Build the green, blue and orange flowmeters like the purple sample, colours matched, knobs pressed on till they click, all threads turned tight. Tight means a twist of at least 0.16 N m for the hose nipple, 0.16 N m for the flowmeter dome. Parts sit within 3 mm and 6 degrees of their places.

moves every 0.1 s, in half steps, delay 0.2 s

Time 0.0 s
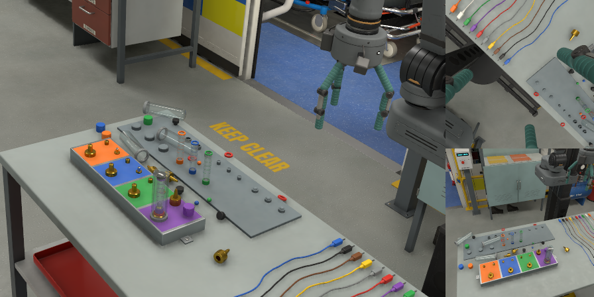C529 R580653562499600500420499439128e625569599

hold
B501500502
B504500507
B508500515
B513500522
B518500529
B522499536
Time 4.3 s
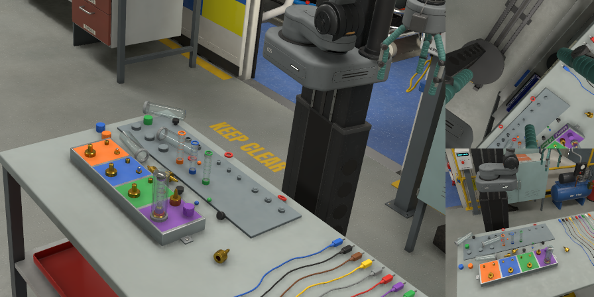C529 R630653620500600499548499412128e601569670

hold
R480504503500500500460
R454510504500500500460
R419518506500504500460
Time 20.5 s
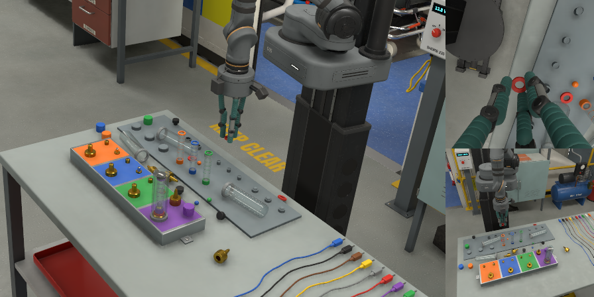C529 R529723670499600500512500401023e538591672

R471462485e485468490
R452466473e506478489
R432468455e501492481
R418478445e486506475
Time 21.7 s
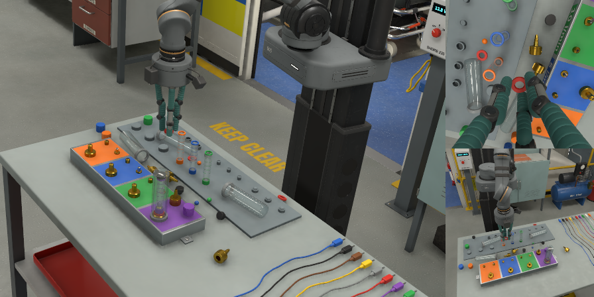C529 R483710641501600501512501401023e519593657

R412498445
R413504448
R418512452
R434530460
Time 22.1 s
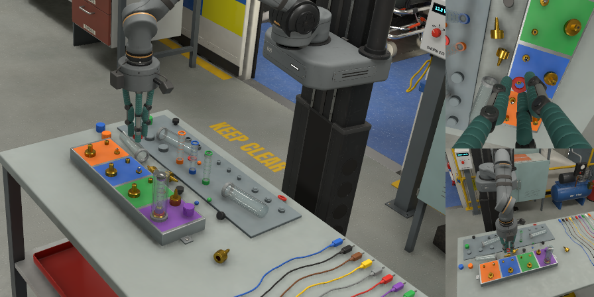C529 R464709629501600501512501401023e507604652

R453548472
R474552484
R489542494
R496524499
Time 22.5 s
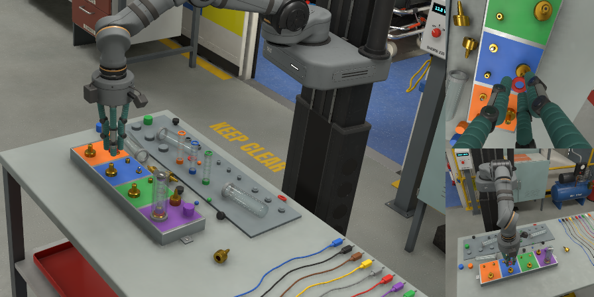C529 R454718622501600501512500401023e498618649

hold
hold
hold
R500510500499500502500
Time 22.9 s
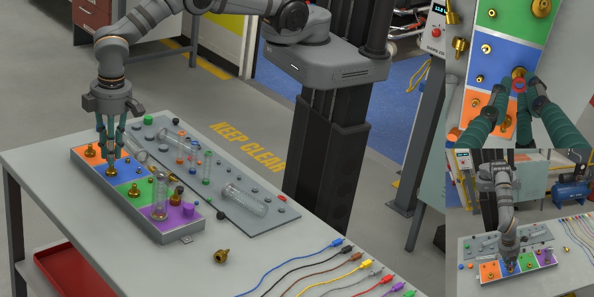C529 R453721622500600500512500401023e498620649

R503520499
R503524499499500502500
R500524500
R500522500
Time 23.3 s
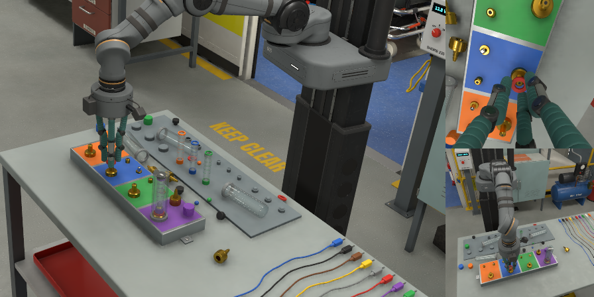C529 R454724622499600499512499401023e498622649

R500520500
R500512500
hold
hold
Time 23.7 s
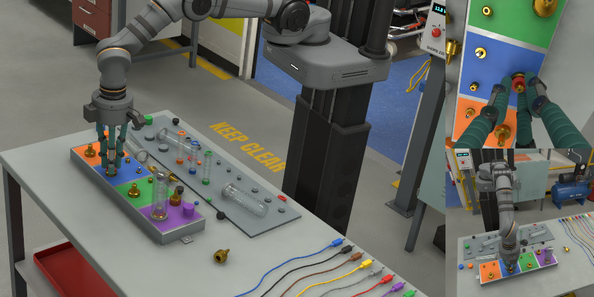C529 R454728622499600499512499401023e498624648

R500500500500500500510
hold
hold
hold
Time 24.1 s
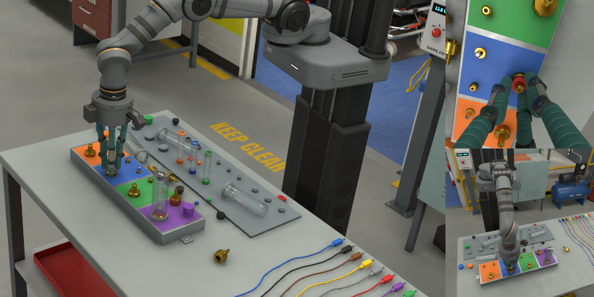C529 R454728622499600499512499401029e498624648

R500490500
R500468500501500498500
R509444499
R523422500
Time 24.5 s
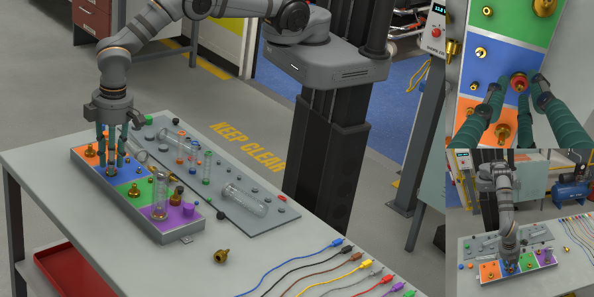C529 R454725622499600499512500401033e498622649

R548422499503500499504e548432497
R574440498503500499500
R593466497
R603486498
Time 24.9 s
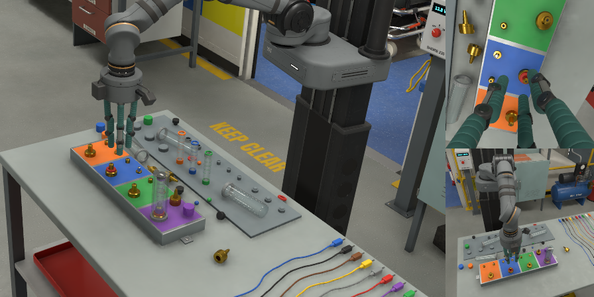C529 R464710622499600500512500401037e508607648

R609500501
R610504499
R608504498
R608504498
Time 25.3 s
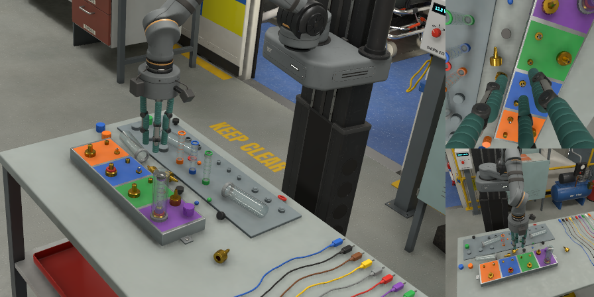C529 R487709622499600500512500401037e524596647

R608504498
R608504498
R607504500
R607504500
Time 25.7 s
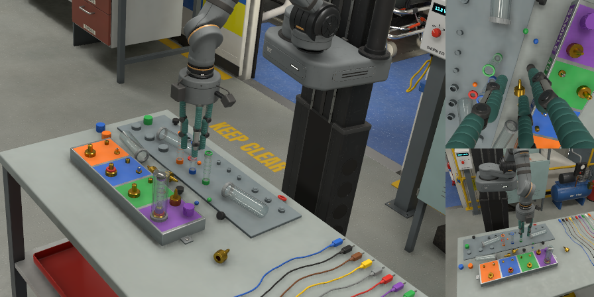C529 R511710621499600500512500401037e540590645

R608504498
R606504497
R606506497
R607506500e573494493
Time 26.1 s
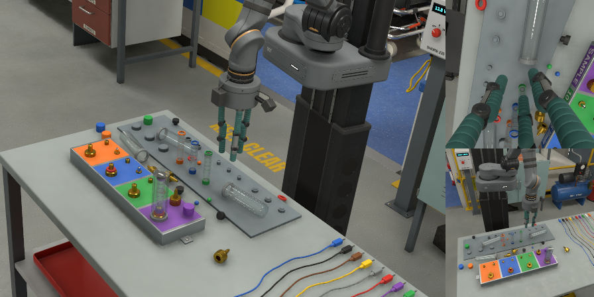C529 R535711621499600500512500401037e555586643

R605512499e572504491
R601526500
R584548500
R563572498
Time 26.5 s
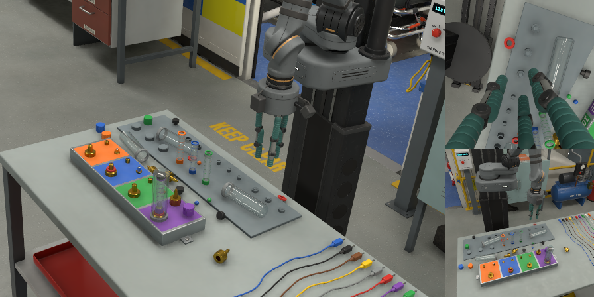C529 R558714621500600500512500401037e571586641

R537576497
R515560499
R504536501
hold
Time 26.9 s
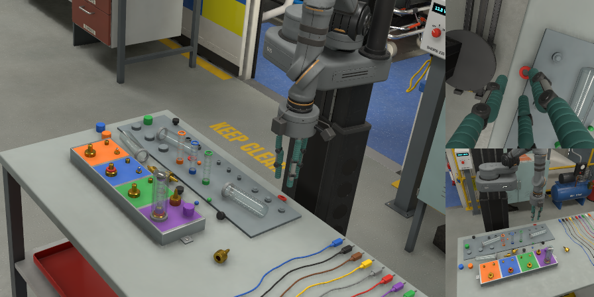C529 R568729621500600500512500401037e573598632

hold
hold
hold
R501516498
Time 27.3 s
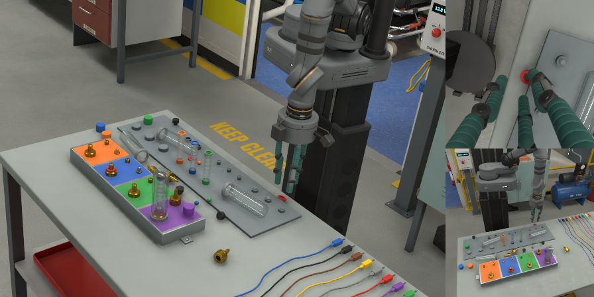C529 R568731621500600500512500401037e572599631

R503530497
R501534496
R500532500
R500520500
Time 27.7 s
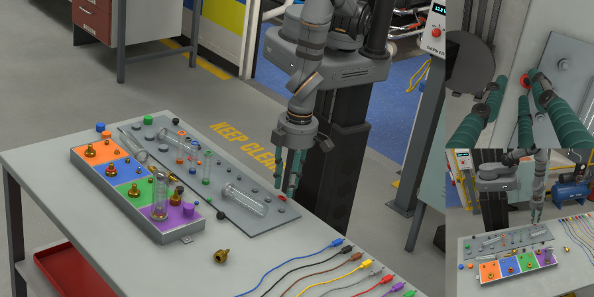C529 R568736621500600500512500401037e572604628

R500508500
R500504500
Re486498474
Re486498474
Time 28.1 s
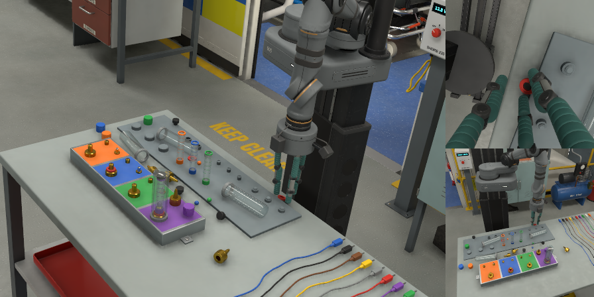C529 R568738621500600500512500401037e572606628

R500504500500500500489
hold
hold
R499502502503500499500
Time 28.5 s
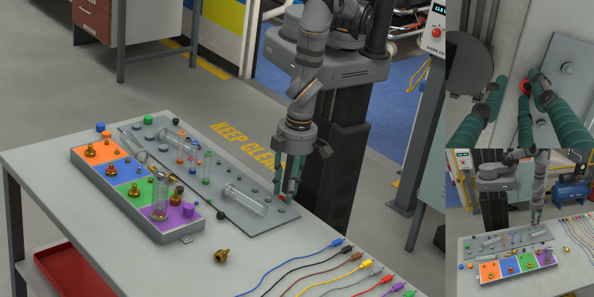C529 R568739621499600499512499401033e572606628

hold
R500500500500500500496
hold
hold
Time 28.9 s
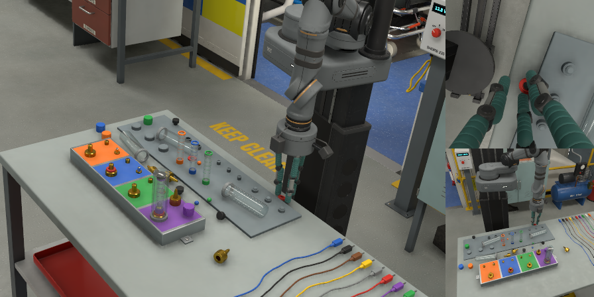C529 R568739621500600500512500401028e572607628

R498478499500498500500
R494456498500492500500
R480440497502482501500e494446517
R460434491502472501500e479440516
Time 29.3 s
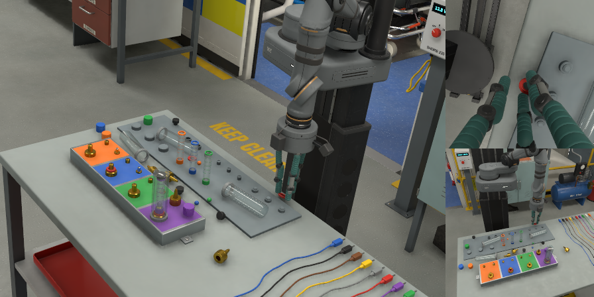C529 R568734621500600499515500401028e572602630

R432450487501462498500e453460516
R408472482501456498500
R399484479501456498500
R394490479500456500500
